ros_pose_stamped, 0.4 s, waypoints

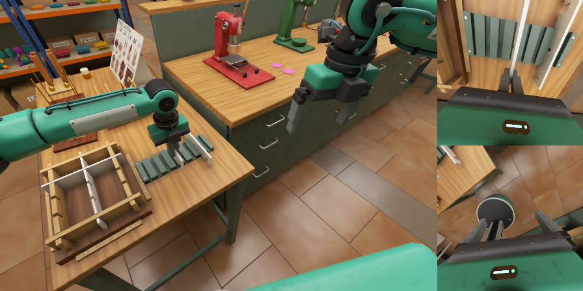R 405 -296 306, 0 0 -100, 0 -100 0, 110. L 592 26 93, 1 0 -100, 35 -94 0, 5. Base. Camera 134 -19 570, 68 -15 -72, -22 -98 0
right_pose: {position: {x: 0.4048, y: -0.2961, z: 0.3062}, orientation: {x: -1.000, y: 0.000, z: 0.001, w: 0.001}}
right_gripper: {position: 0.1100}
left_pose: {position: {x: 0.5920, y: 0.0262, z: 0.0932}, orientation: {x: 0.984, y: 0.180, z: 0.003, w: 0.001}}
left_gripper: {position: 0.0054}
base: {forward: 0.0000, left: 0.0000, turn_left: 0.000}

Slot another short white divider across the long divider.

right_pose: {position: {x: 0.4047, y: -0.2959, z: 0.3062}, orientation: {x: -1.000, y: 0.000, z: 0.001, w: 0.000}}
left_pose: {position: {x: 0.5826, y: 0.0703, z: 0.1269}, orientation: {x: 0.999, y: 0.044, z: 0.003, w: 0.001}}
left_gripper: {position: 0.0000}
base: {forward: -0.0001, left: 0.0000, turn_left: 0.000}
